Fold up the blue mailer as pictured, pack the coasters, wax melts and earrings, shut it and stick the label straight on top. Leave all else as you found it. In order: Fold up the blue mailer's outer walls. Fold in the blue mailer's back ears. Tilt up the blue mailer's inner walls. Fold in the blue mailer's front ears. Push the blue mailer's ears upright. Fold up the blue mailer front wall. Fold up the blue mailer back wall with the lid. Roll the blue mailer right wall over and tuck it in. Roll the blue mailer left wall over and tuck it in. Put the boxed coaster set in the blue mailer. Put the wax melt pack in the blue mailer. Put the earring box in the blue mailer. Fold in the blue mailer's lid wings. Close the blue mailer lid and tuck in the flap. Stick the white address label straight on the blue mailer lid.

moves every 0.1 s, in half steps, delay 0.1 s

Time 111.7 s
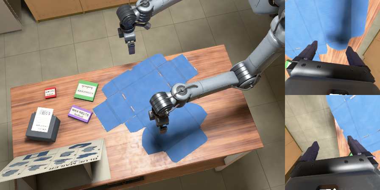C568 R474802440500600500522500402094e551754486 L508805342500600500521500402094e592760375

hold
B500499502
B500496507
B501491513
B501486520
B501482526
B502478533
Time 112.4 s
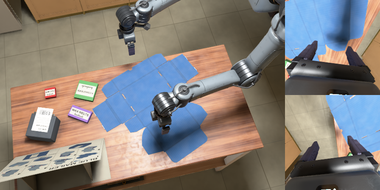C568 R473802438500600500525500403094e549754488 L511805342500600500525500403094e593760378

B503475539
B503471545
B503467550
B504463555
B505460560
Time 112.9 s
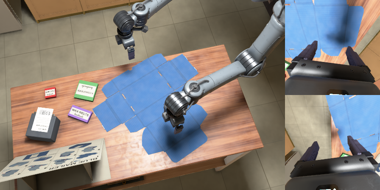C568 R472802431500600500540500408094e538754492 L523805342500600500540500408094e599760391

B506458565
B506455569
B506453573
B506450576
B507449578
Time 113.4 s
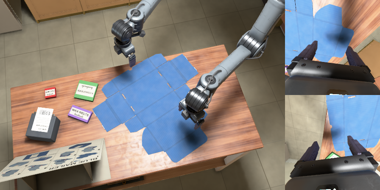C568 R470802420500600500562500421094e519754495 L543805347500600500562500421094e604760413

B507448580
B507447582
B508445583
B508445583
B508445583
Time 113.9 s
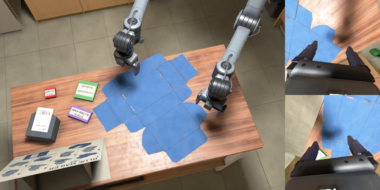C568 R473802406500600500583500444094e496754493 L564805359500600500583500444094e602760441

B507446583
B507447582
B507448580
B507449578
B507450576
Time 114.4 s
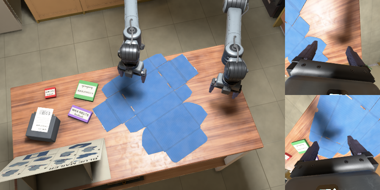C568 R479802394500600500596500473094e475754484 L581805377500600500596500473094e591760467

B506452573
B506455569
B505458565
B505460560
B504463555
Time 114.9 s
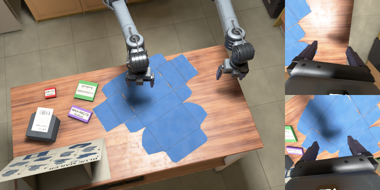C568 R488802385500600500600500500094e459754470 L590805397500600500600500500094e576760486

B504467550
B503471545
B502475540
B502478533
B502482527
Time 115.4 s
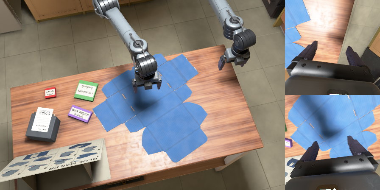C568 R495802380500600500598500519094e451754459 L593805411500600500598500518094e563760496

B501487520
B500491514
B500495507
hold
hold
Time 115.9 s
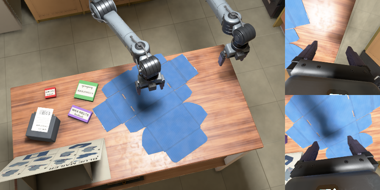C568 R498802379500600500597500525094e448754454 L594805417500600500597500525094e557760499

hold
hold
R491506496497500499460 L490504499500500500460
R481514493496500500460 L477508498497500499460
R470520490494500499460 L456514497494500499460
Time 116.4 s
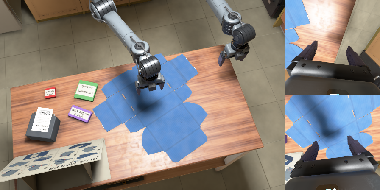C568 R497802379500600499597500525094e448754455 L593805416500600500597500525094e557760499

R464524487493500497500 L443520495492500498500
R458530486491500496500 L432524493492500498460
R455534483489502497460 L425526492492500498460
R440544478486502497460 L418528492490502499460
R425554473483500496460 L410530492489502497463
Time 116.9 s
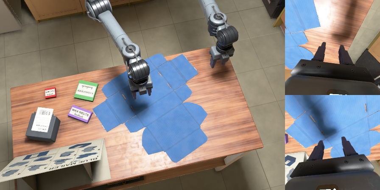C568 R487810375502600492597500525051e442757459 L577811415502600493597500525037e552762505

R417560471481500495463 L403532492489500497500
R418558470481502495500 L399534489487500498500
R430550475483502496500 L397534489486502497500
R449536482487500498500 L396534491486502497500
R475518490493500500500 L403532492489500497500
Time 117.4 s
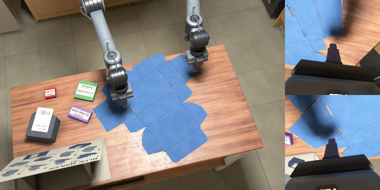C568 R466825367506597476597500524000e435760466 L550820412505598482597500524000e549762512

L409530490490500499500
L433522490492500498500
L456514497494500499500
L480506498
hold
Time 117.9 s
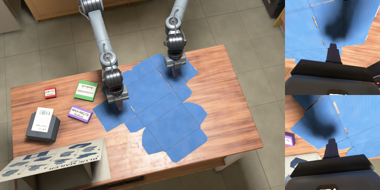C568 R463827366506596473597500524000e434760467 L529827410507596474597499524000e549762510

hold
hold
R503536501 L503534498
R506566499 L505564497
R504552500 L503552501
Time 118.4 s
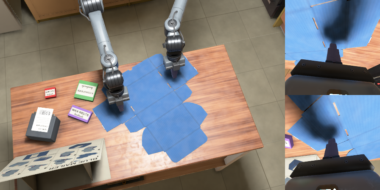C568 R464832366506596473597500524000e434760466 L529832409507596474597500524000e547762509

R502524499 L502524499
R500512500 L502514499
R501510502 L504512500
R508510514 L520510495
R517510524 L540510489
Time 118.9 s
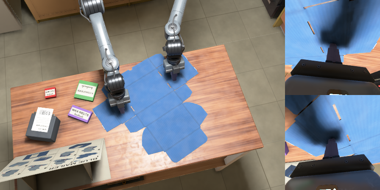C568 R464838366506596473597501524000e435759464 L529838409506596474597500524000e544762509

R525510536502500499500 L555510487499500498500
R528510542 L558510490
R529510543 L558510490
R528510542 L555510490
R528510542 L554510488
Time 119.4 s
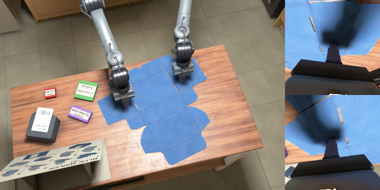C568 R469838373506596472597501523000e435761470 L541838405506596473597501523000e546762507

R529512543 L554510488
R530510545 L552510489
R529510543 L549510491
R521510530 L533510496
R509506515 L517506501
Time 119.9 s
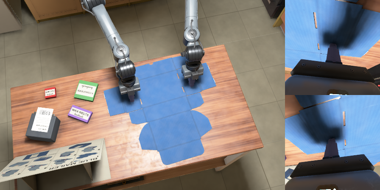C568 R476838382506596472597501523000e434762475 L552838401506596473597501523000e548761503

R504492510 L509492504
R500476504 L511476503
R492472479 L517472485
R482480452 L531480467
R476480423 L554478443
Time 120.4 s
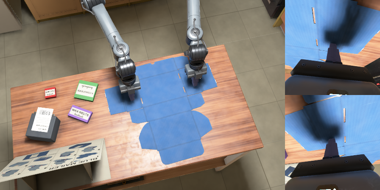C568 R475834380506596473597500524000e434762475 L555834399507596473597500524000e549761503

R471474407 L570474431
R474476415 L561476439
R479484443 L540484459
R487494475 L520494483
hold
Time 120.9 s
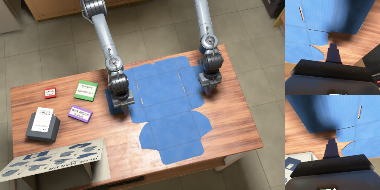C568 R469828360507596473597500524000e437758460 L569828385507596473597500524000e553757488

R500502500 L501502502
hold
R501500497
R502500492500498500500
R502506487500494500500 L500506500
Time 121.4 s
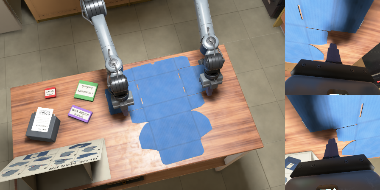C568 R469828360506596473597500524000e438758459 L570828385507596473597500524000e553757487

R504534491 L497534502500498500500
R504560500 L493560504500496500500
R507550503 L492552502500496500500
R509524504 L491524496
R518508503 L482508494
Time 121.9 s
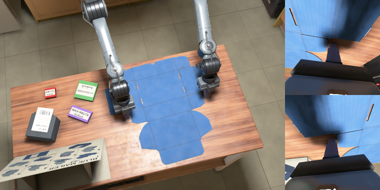C568 R470838358507596474597500526000e439756454 L569838385507596474597500526000e553756485

R525502506 L475502494
R523496507 L475498494
R512490504 L485490498
R517474504 L481472495
R522460505 L478460495
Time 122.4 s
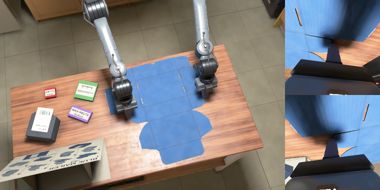C568 R472836359506596473597502525000e440756455 L566836384509596474596498527000e552756485

R529456508 L471456492
R527464509 L472462493
R502486503 L496486500
R474514495 L527514509
R461542491 L538540512
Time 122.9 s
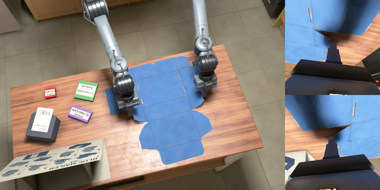C568 R474829359506596473596501526000e440757457 L565829384508596474597499526000e552757486

R473554491 L528554507
R503540501 L497540499
R526514508 L472514493498500501500
R529488508501500494500 L471488492499500506500
R520470506503500486500 L480472494498500513500
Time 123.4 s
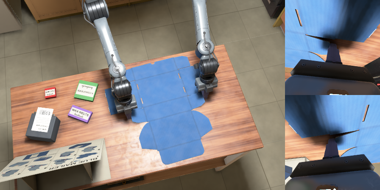C568 R473838359507596474597500526000e440756455 L566838384507596473597500526000e552756484

R528462507507500477500 L474462492493500523500
R531462509509500469500 L468460494491500531500
R541466513508500467500 L460464492492502533500
R547472516507500472500 L452472490492502529500
R553478517506500482500e528496507 L445478487494500518500e475496494
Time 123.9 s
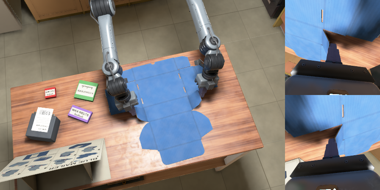C568 R480828361530593479594475525000e447756459 L559828382484593467594525525000e544756485

R556484515504500491500e507498503 L442486486498500508500e494498499
R560500517e498500501 L444500485e501498497
R557514516 L444514485e498496492
R553530517 L447530486e496494486
R548542513 L452540487e504494483
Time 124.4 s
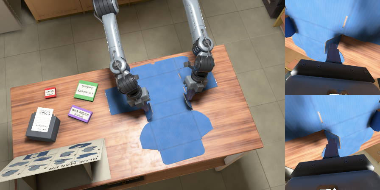C568 R496827365536592481592469525000e451755459 L543827378479592466592530525000e540755484

R532540511 L467538492e514494484
R515524505 L486524497e513496490
R492486498 L508486502
R469450491499500503500 L530450507
R448442485497500511500 L551442513503500489500
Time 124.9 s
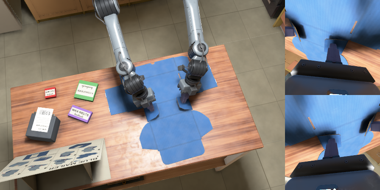C568 R500830366536592481592469525000e452754458 L539830377479591466592531524000e542755481

R437448482494500520500 L563450518505500478500
R441454485492500526500 L559454515508500474500
R450460488494500525500 L547460516509500476500
R454476498495500519500 L540476523506500482500
R448496511497500514500 L541496536504500488500
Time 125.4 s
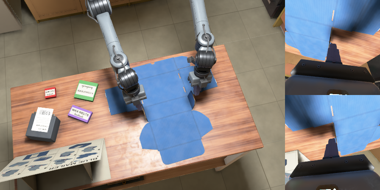C568 R485817362517595476596489526000e443757460 L554817381497596471596511526000e549757487

R421510525497500511500 L558510560504500488500
R396514529496500512500 L573516577503500486500
R385524535497500511500 L578526588501500490500
R388534536 L577534587501500494500
R396542533 L575540583
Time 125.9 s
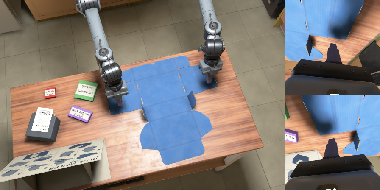C568 R460821370507596473597500526000e430761469 L571822400507596473597501526000e556761502

R406548530 L568546573
R429544522 L550544554
R456534513 L531534531
R480518503 L516520514
hold
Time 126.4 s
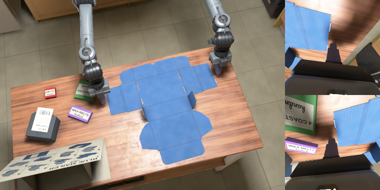C568 R441832376507596473597500526000e425762478 L585832415507596473597500526000e557762515

hold
hold
hold
Re482498494
Re471498492
R499508498 L497508499
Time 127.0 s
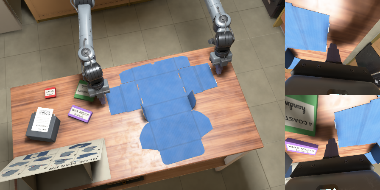C568 R440832376507596473597500526000e423762478 L585832415507596473597500526000e557762515

R506526499500498500500 L498526501
R510534501 L498534501500498500500
R510526501 L494526499
R513514502 L488514496
R522506505 L478504495
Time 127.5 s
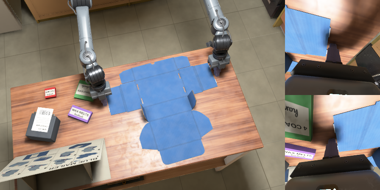C568 R442838376507596473596500526000e420762476 L584838415507596474596500527000e558762514

R526498508 L472500493
R518492506 L483492496
R518478506 L483478496
R522460505 L477460493
R530450507 L469448491
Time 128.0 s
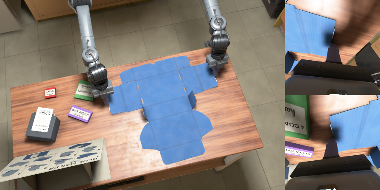C568 R444835377506596473597502526000e420762477 L582835415509596474596498527000e558762515

R540450511 L460448489
R526466508 L474466495
R487500498 L510500505
R461534491 L538534512
R461562491 L538562512
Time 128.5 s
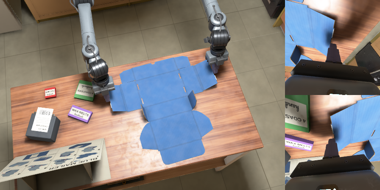C568 R445828377506596473596501527000e422762479 L581828414508596474596499527000e556762516

R480564494 L519564505
R509538504 L489538497
R526504508 L474504492
R523478507501500497500 L477478493499500503500
R523464507502500492500 L477462493498502508500
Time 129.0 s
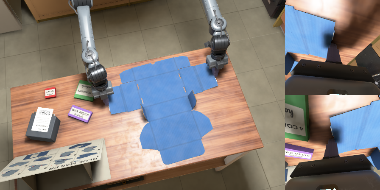C568 R444837377507596473597500526000e421762476 L582837415508596474596500527000e558762514

R530456507504500483500 L470456490494502518500
R539456509506498475500 L463456490491500524500
R547462511509498469500 L455462488491500531500
R553470517510500470500 L447470486493500530500
R558480518506500480500 L441480487495500519500
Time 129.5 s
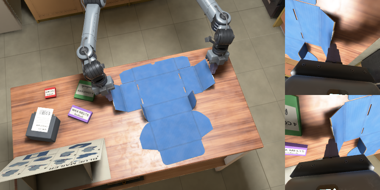C568 R454825379528594479594478526000e441761478 L573825412487594468594522526000e539761507

R555486518501500494500 L443486488499500506500
R555494518499500506500 L442494486501500494500
R554504516497500511500 L446502484504500488500
R551514513495500515500 L449512487505500485500
R524510509496500517500 L476510496504500483500
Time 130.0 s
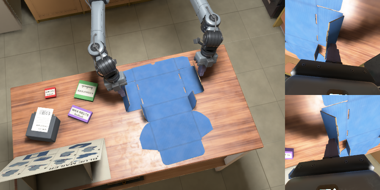C568 R467824383525594478595481526000e440762482 L559823408490595469595518526000e540762511

R477492498497500514500 L521494508503500486500
R441484485495500515500 L558486518503502486500
R423496477494500518500 L576496521506500482500
R420512477496500517500 L579512522504500483500
R429520480 L573520519502500492500
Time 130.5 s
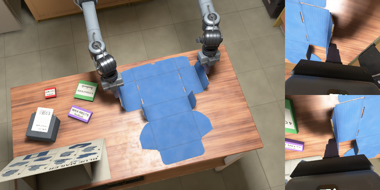C568 R456823380509596474596498526000e426762480 L570823412505596473596502527000e552762515

R444518492 L552520524
R463512516 L524510532
R472506546 L500506554
R470506577e473496575 L487506581
R476510595e467492588 L473510594
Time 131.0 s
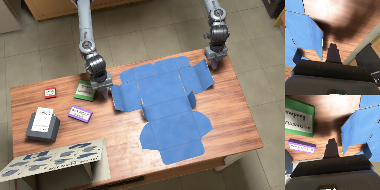C568 R444827385508596474596500526000e422762484 L578827422507596473596500527000e554762521

R493512596e468488585 L456512586
R522514578e469486564 L442514555
R555518551e467490527 L425518516
R567518529e475496497 L425518490
R558514514e487500487 L442514482
